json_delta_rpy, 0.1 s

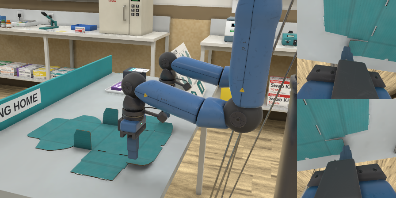R 372 -232 55, -1 -1 -100, -4 -100 1, 0. L 386 157 56, 0 2 -100, -4 -100 -2, 0. Base. Camera 84 1049 546, 26 -91 -31, -96 -28 2

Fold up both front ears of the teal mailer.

{"right": {"position": {"x": 0.5, "y": -2.7, "z": -15.1}, "rotation": {"roll": 4.1, "pitch": -0.1, "yaw": 0.0}}, "left": {"position": {"x": 0.2, "y": 2.9, "z": -14.5}, "rotation": {"roll": -4.3, "pitch": 0.2, "yaw": 0.0}, "grip": 0.01}}
